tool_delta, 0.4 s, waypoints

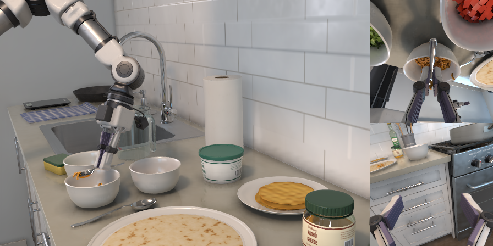R -359 390 260, 98 9 20, 18 16 -97, 96. L -205 313 949, -30 89 -35, 77 0 -64, 5. Camera 1313, -1 23 97, 100 5 0

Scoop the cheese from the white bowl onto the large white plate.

R500500500500500500500 L498501477499480500495
